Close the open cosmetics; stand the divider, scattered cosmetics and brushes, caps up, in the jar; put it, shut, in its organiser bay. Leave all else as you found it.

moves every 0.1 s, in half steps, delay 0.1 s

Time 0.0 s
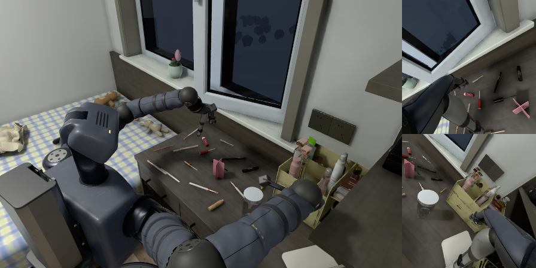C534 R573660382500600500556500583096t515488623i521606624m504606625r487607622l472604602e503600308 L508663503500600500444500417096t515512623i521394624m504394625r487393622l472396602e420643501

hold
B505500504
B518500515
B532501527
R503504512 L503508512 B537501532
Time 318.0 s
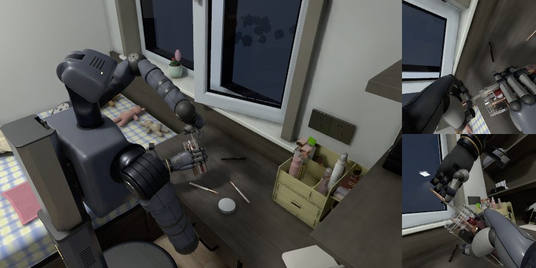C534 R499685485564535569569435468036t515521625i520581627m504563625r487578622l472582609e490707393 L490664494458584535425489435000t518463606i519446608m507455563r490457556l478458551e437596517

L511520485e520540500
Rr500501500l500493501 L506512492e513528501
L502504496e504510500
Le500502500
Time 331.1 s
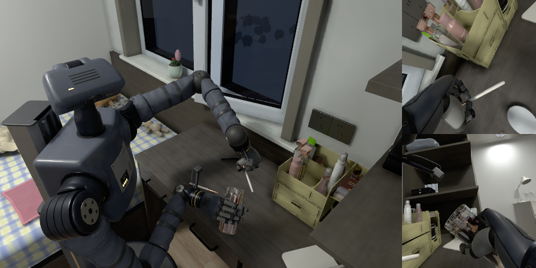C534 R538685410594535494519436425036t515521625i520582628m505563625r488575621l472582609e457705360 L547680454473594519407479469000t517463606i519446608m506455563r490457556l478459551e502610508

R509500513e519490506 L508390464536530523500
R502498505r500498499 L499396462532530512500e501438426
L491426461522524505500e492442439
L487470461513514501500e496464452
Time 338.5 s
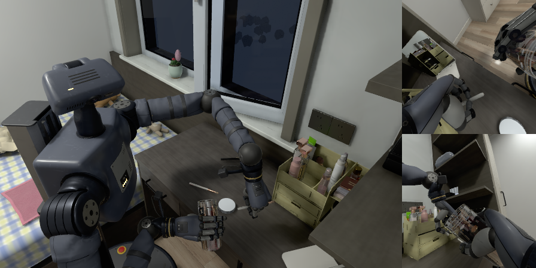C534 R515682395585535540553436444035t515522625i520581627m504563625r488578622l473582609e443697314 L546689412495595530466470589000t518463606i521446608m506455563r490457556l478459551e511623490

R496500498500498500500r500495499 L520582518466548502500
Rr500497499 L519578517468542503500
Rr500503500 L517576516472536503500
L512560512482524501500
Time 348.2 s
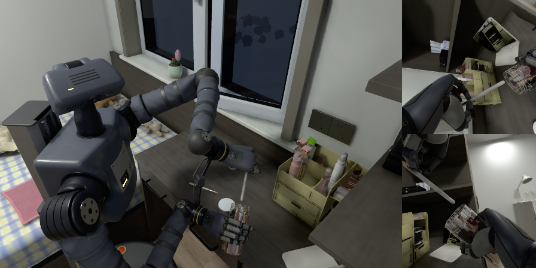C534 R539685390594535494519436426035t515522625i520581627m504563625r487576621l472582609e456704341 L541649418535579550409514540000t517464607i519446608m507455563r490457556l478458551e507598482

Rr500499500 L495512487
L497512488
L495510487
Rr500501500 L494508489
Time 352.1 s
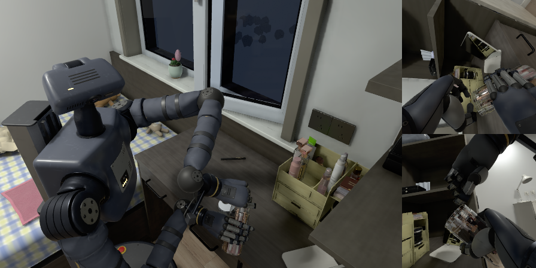C534 R539685390594535494519436426035t515522625i520581627m504563625r487577621l472582609e456704341 L536665399535578552410513541007t517469607i518438608m507457569r490459561l478460555e511607461

R493498516499492502500r500501500 L501476522l501501502
R488496527500482500500 L494466548495506506500r500500502l500500502
R483496536500474500500 L481466579483520519500e489482636
R483496543500466500500r500499500 L471478597476534529500r500500502l500500501e474500688
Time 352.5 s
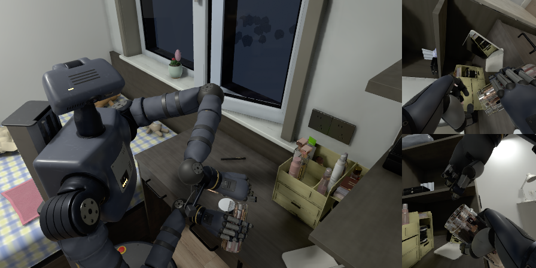C534 R538684394594535501524436427035t515522625i520581627m504563625r487577621l472582609e456704340 L536661404535579550410512543010t517471607i517435608m507457574r490461564l479461559e511605468

R483494547500460500500 L464496602474544534500r500499501e450528706
R480494548500458500500 L465514596475552535500r500499501e426548697
R481494546500456500500r500501500 L467526586480556535500
R482494545500458500500 L468536575483554532500
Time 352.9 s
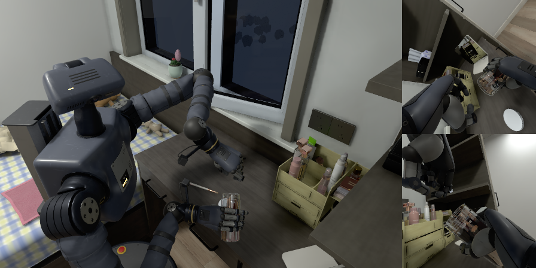C534 R533683406588535531547436439035t515522625i520581627m504563625r487576621l472582609e456701331 L528661427524595522430501572010t517471607i517435608m507457574r490460566l478461560e495612519

R483494543500462500500 L473540565488552527500
R485496537500470500500 L479544556492550523500
R489496530500478500500r500498500 L479546550494546519500
R493496521500486500500 L480550548496546518500
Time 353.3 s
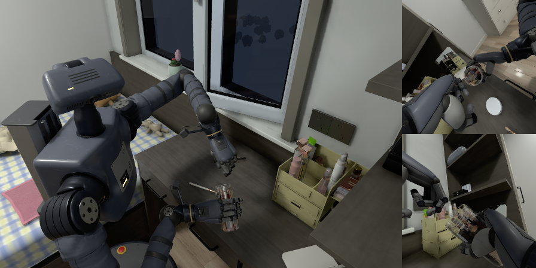C534 R530683415579535551560436452035t515522625i520581627m504563625r487577621l472582609e457699327 L522669439512599508459498591010t517471607i517435608m507457574r490460566l478461560e482620533

Rr500499500e511494496 L479554546496548518500
Rr500503500 L479560546497552516500
R501500498 L477568547497558516500
L475578546500560515500
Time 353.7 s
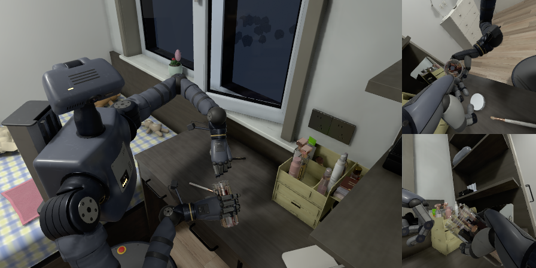C534 R529682418575535556563436455035t515522625i520581627m504563625r487576621l472582609e459698326 L517681449501600502494498600010t517471607i517435608m507457574r490460566l478461560e476628539

Rr500495500 L477586542500562513500e519528487
Rr501493499 L481582533500552511500
Rr500498500l501493500 L488566521499530506500
Rr500505501 L493544510501512503500
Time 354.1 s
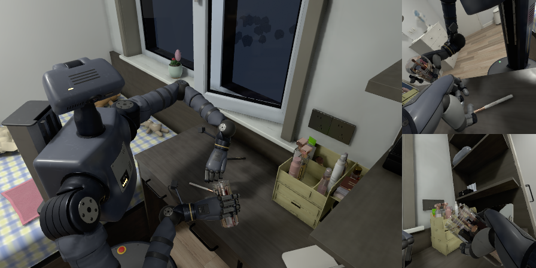C534 R529682418575535556563436455035t515522625i520581627m504563625r488574621l472582609e459698326 L512699458491600503537500593010t517471607i517435608m507457574r490460566l478461560e478635537

L496520505
Rl501496501
Rr500497499
Rr500495499l501494501
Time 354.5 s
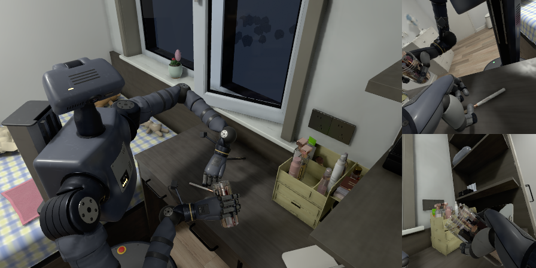C534 R529682418575535556563436455035t515522625i521581627m504563625r488578622l473583609e459698326 L511705460490599504542501591010t517471607i517435608m507457574r490460566l478461560e479637536

Rt500531493r500497499l501492501
Rr500503501
L500498500500502500500
hold
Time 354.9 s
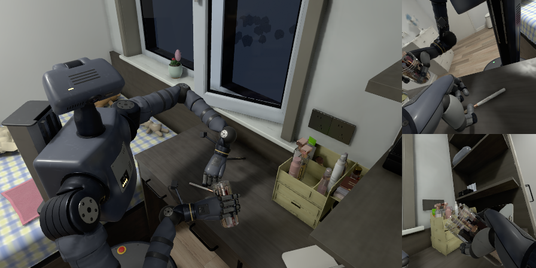C534 R529682418575535556563436455036t515522625i521581627m504563625r488577621l473582609e459698326 L511705460490599504542500591010t517471607i517435608m507457574r490460566l478461560e479637536

Rr500499500
Rr500497499
L500510500
Rr500502500 L501532498
L502546496500502500500
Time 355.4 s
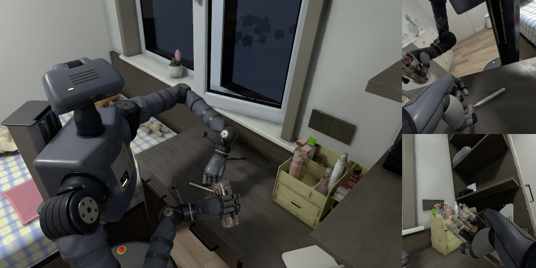C534 R529682418575535556563436455036t515522625i521581627m504563625r488575621l473582609e459698326 L511705460490599504542501591010t517471607i517435608m507457574r490460566l478461560e479638536

L501548498
Rr500497500 L501542498
Rr500494499 L498534499
Rr500497500l500492501 L500522500e503502497
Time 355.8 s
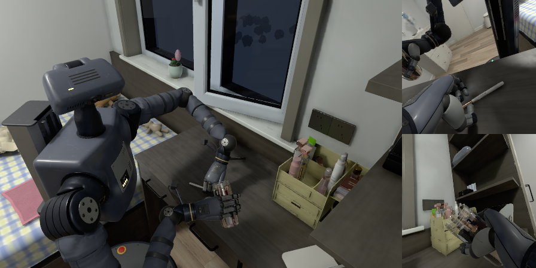C534 R529682418575535556563436455036t515522625i521581627m504563625r488576622l473582609e459698326 L511716459490599504543501590010t517471607i517435608m507457574r490460566l478461560e481643533

Rr500504500 L500510500
hold
hold
Rr500495499 Lt500495500i501505500
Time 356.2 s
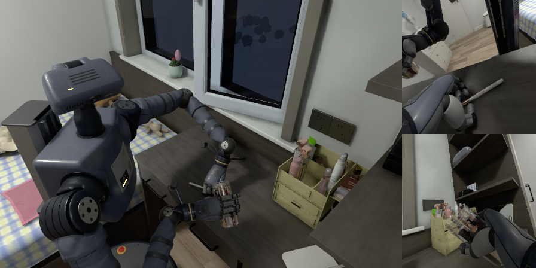C534 R529682418575535556563436455036t515522625i520581627m504563625r488578621l472582609e459698326 L511718459490599504543500590010t518471606i518436608m507457574r490460566l478461560e482642533

Rr500493499
Rr500496500 Li501505500
Rr500505501 Li500505500
Rt500532492i500489500r500507501 Lt500498500i500505500
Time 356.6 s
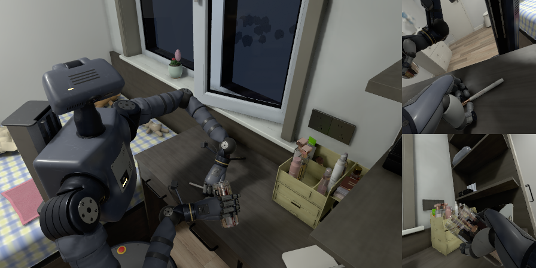C534 R529682418575535556563436455036t515521625i520581627m504563625r488574621l472582609e459698326 L511718459490599504543500590003t518467606i519441608m507457574r490460566l478461560e482642533

Ri500490500r500504500 Li500504500
Rr500496499 Lt500497500i501504500
Rr500493499 Lt500497500i500502500
Lt500499499i500501499
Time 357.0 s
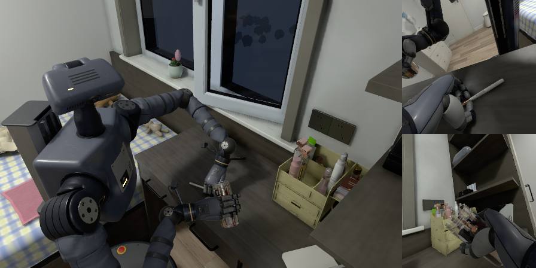C534 R529682418575535556563436455035t515522625i520581627m504563625r488576621l472582609e459698326 L511718459490599504543501590000t518465606i519445608m507457574r490460566l478461560e482642533

Rt500531493r500504501 Lt500497498i500503498m500500498r500500497l501499498
Ri500489500r500507501 Lt500495497i501505497m500500497
Rr500505501l501493500 Lm500500497r500500497l501500497
Ri500490500r500497500 Lt501494498i501506498m500500497r500500497l501500497
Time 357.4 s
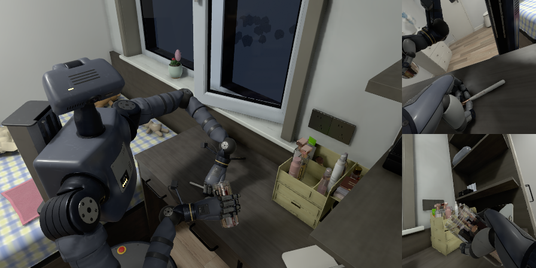C534 R529682418575535556563436455036t515522625i520581627m504563625r487577621l472582609e459698326 L511718459490599504543501590000t518464605i519446607m507457572r490460564l479460558e482643533

Rr500492499 Lm500500497r500500497
Rr500496499l501496501 Lt501495498i501505498m500500497r500500497l500500498
Rr500504500 Lt501494498i501506497m500500497r500500497l500500498
Lm500500497l500500498
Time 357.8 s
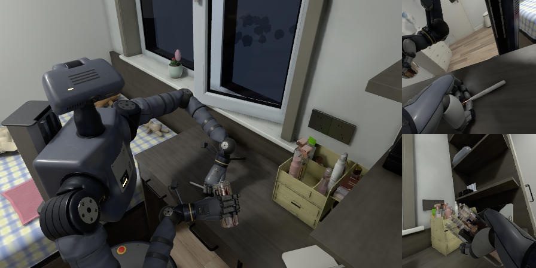C534 R529682418575535556563436455036t515522625i520581627m504563625r487574621l472582609e459698326 L511718459490599504543501590000t518464605i519446607m507456568r490460560l479460555e482643533

R502500496498502499500l501492501 L500496500m500500497r500499497l500499498
R504500486500508500500r500496500 L500486500m500500497l500499498
R508502473500516500500r500493499 L500470500t501497499i501504498m500499498
R511502466500526500500r500497500 L500454500t500499499i500502499r499498499l500499499
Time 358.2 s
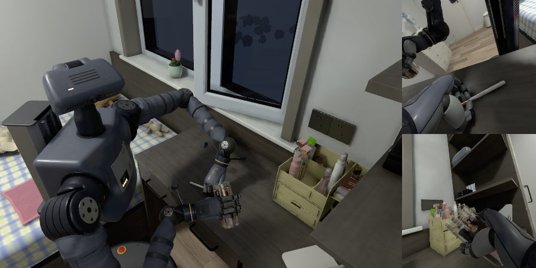C534 R530683417577535554561436454036t515522625i520581627m504563625r487577621l472582609e458698326 L511717459490599504543501590000t518464606i519446607m507456564r490459557l479460552e482642533

R515504458500534500500r500504500 L508438493503492499500m500499501r499498500l500499500
R516504455500540500500 L528418477506474496500t500498499r500499501l500500501
R518504451500544500500 L545408463511456496500t500497499i500503499m500500502r500500502e512452497
R518504451500544500500t499532492r500498500 L552408453513442495500
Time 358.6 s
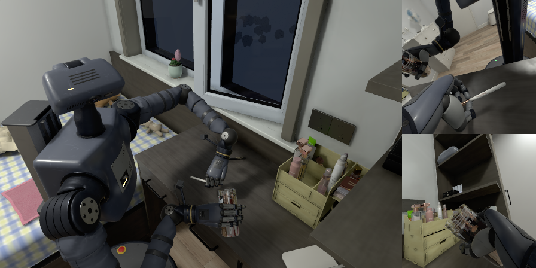C534 R533683407588535534548436440036t515522625i520581627m504563625r487577621l472582609e456701331 L514704457491599505535498594000t518465606i519446608m507455564r490458557l478459552e481637535

R520504452497542501500r500494499e504508539 L554410450513434491500
R517504457499538502500r500496500e507504534 L553414451511432490500
R515502463500530500500r500504501 L548420452509434489500
R511502470500522500500 L545422454508436486500t501496499i501504498l501500501
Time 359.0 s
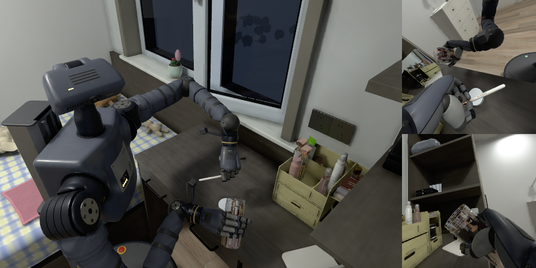C534 R537684395594535505528436428035t515522625i520581627m504563625r487573621l472582609e456704339 L526684447493599511488488599000t518464606i519446608m507455565r490458558l478459553e486625531

R507500479500514500500 L540422455506438481500t501496498i501504497l501500500
R502500490i501490501r500498499 L537424453507440475500m500500499r500500499
Rr500494499 L529424451511442470500t501495498i501505497l500499499
L525424450514442465500t500494497i501506497m500500498r500499498l500499499
